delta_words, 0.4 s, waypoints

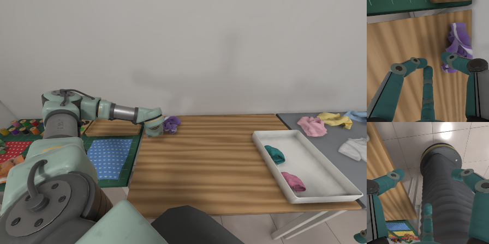R 419 444 38, -18 98 0, -56 -10 -82, 89, tips 0 -53 147, 46 26 146, -46 26 147. L -166 531 558, -19 84 51, -33 -54 78, 20, tips 0 34 147, 8 -5 147, -8 -5 146. Base. Head 37 39. Camera 1443, 0 63 77, 100 0 0

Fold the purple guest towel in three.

R right 0 open 1t500500500i500501500m500501500 L left 71 down 34 away 87 tipaway 9 cw 27 tipleft 2 open 1t500499500i500500500m500500500 B500500500 E500500
